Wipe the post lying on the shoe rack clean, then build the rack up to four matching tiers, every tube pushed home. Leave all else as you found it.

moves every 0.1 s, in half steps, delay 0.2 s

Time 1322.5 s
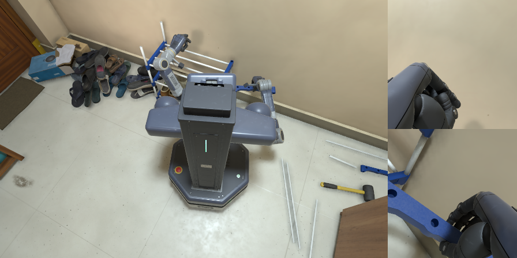C561 R581811497499599513500487599022t516527624i521563626m504564625r488563621l472559609e599798396 L479726516548554569468584456000t521456581i517452624m506456574r490460566l477462560e471788450

R463488511500484500500
R481494504500492500500
R494496502
hold
hold
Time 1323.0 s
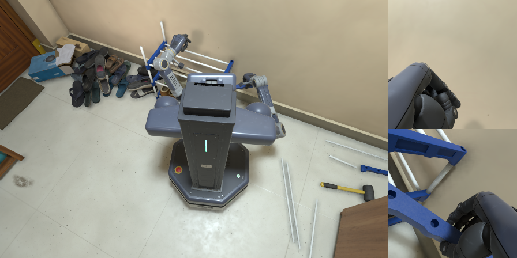C561 R570808501497599514482486597022t515527625i521563626m504564625r487563621l472560609e602795403 L479726516548554569468584456000t521456581i517452624m506456574r490460566l477462560e471788450

hold
hold
R500500497
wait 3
B496500500
B485500500
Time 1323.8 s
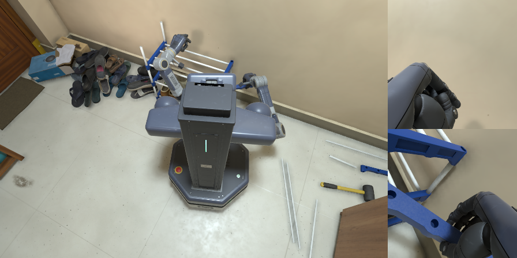C561 R570808501497599514482486597022t515527625i521563626m504564625r487563621l473560609e601796403 L479726516548554569468584456000t521456581i517452624m506456574r490460566l477462560e471788450

B469500500
B456500500
Ri499488496l499499500 B448500500
B446500500
B449500500
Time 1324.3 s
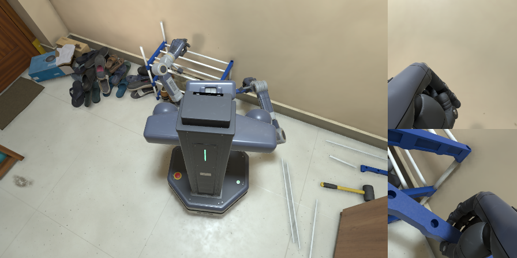C561 R569808489497599514482486597022t515527625i521563626m504564625r487563621l473560609e600796391 L477726504548554569468584456000t521456581i517452624m506456574r490460566l477462560e470787438

B457500500
B470500500
B486500500
B497504500
B499513500
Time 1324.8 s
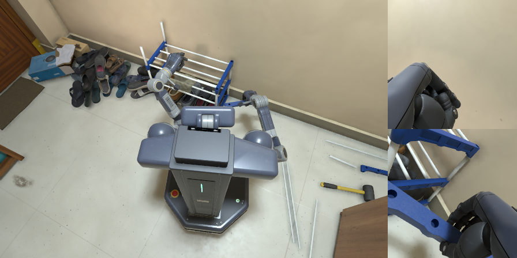C561 R566808464497599515482485597022t515527625i521563626m504564625r487563621l472559610e597796366 L474725478548554569468584456000t521456581i517452624m506456574r490460566l477462560e467788413

B496523500
B492533500
B490542500
B488550500
B487555500
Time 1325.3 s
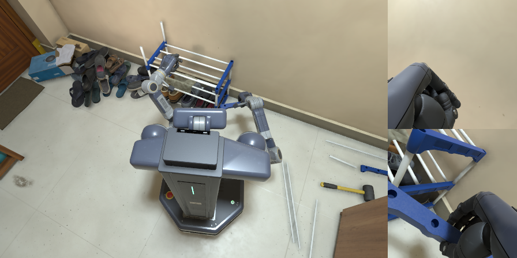C561 R556808462497599514482486597022t515527625i521563626m504564625r487563621l472559610e588796365 L465726477548555569468584456000t521456581i517452624m506456574r490460566l477462560e458788412

B486560500
B485563500
B485564499
B485563499
B486561500
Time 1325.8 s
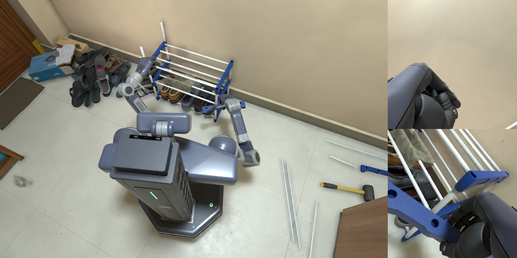C561 R524808459497599514482486597022t515527625i521563626m504564625r487563621l472559610e556796361 L433726474548554569468584456000t521456581i517452624m506456574r490460566l477462560e426788408

B487557500
B488552500
B489544500
B491536500
B494527500
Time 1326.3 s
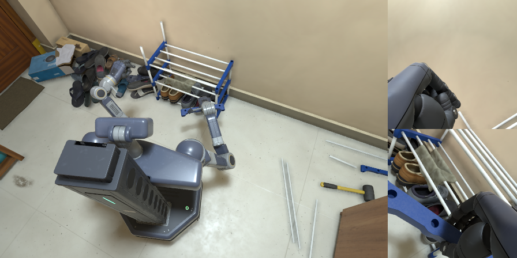C561 R491808455497599514483486597022t515527625i521563626m504564625r487563621l472559610e523796357 L400726470548554569468584456000t521456581i517452624m506456574r490460566l477462560e393788405

B497517500
B499507501
B498509505
Rr500498500l501500499 B497521513
B495536522
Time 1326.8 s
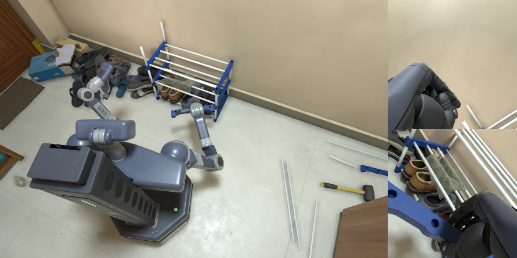C561 R478808453497599514482486597022t515527625i521563626m504564625r487563621l472559610e510796356 L386726469548554569468584456000t521456581i517452624m506456574r490460566l477462560e379788403

B492547529
B491554533
B491556534
B491553532
B492545528
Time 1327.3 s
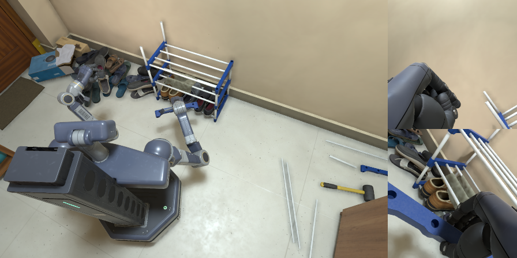C561 R446808457495599514474485595022t515527625i521563626m504564625r487564622l473559609e486796363 L354726464542554573472584453000t521456581i517452624m506456574r490460566l477462560e352788399

B495534522
B497520513
B499509506
B500512507
B501525515
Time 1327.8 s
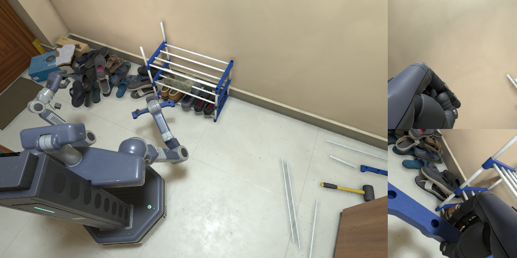C561 R411808458495599513465486593022t515527625i521563626m504564625r487564622l473559609e460796368 L318726457535554576477584451000t521456581i517452624m506456574r490460566l477462560e323788391

B502540524
B502550530
B501556534
B501556534
B501552532
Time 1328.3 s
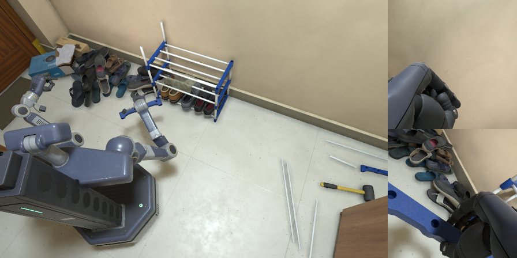C561 R385808460493599513459486590022t515527625i521563626m504564625r487564622l473559609e440796373 L293726452529554579480584449000t521456581i517452624m506456574r490460566l477462560e302788387

B501544527
Rt501521494m501496499r500497499l500500501 B501532520
B501517511
B504505505
B515501509
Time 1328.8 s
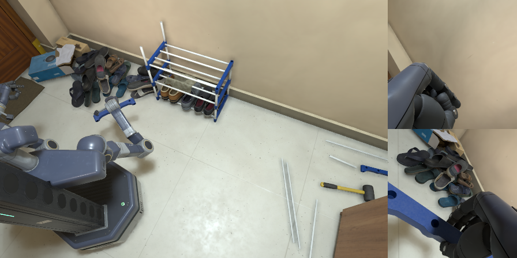C561 R344808459493599512449486585022t515527625i521563626m504564625r487564622l473559609e408796379 L253726441521554581486584448000t521456581i517452624m506456574r490460566l477462560e270788377

B530502518
B544504526
B552505531
B554506533
B550506531
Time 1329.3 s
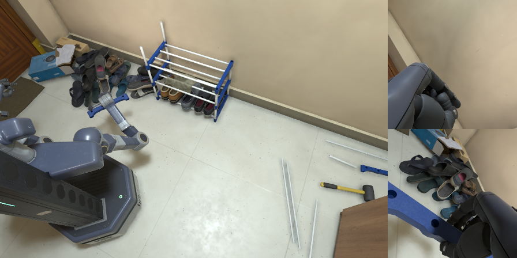C561 R331808471491599512445485582022t515527625i521563626m505564626r487564622l473559610e399796394 L241726448516554582489584447000t521456581i517452624m506456574r490460566l477462560e261788385

B542505526
B529503518
B514501508
hold
hold
